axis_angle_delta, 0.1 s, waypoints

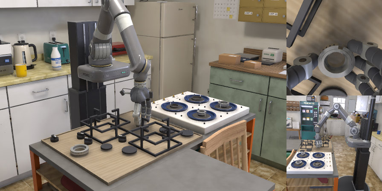R 562 -142 59, 0 0 -100, -49 87 0, 58, tips 0 -38 175, 30 30 177, 0 43 178, -30 31 177. Base. Camera 1625 -1164 645, -68 67 -30, 70 71 0

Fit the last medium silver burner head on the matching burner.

position: -0.3 2.4 3.3; rotation: -0.02 -0.06 1.00 0.7; gripper: 4.3; thumb: 0.0 1.8 -0.4; index: 0.0 -0.6 -0.2; middle: 0.0 -1.8 -0.3; ring: 0.0 -0.8 -0.2
base: 0.1 0.0 0.0
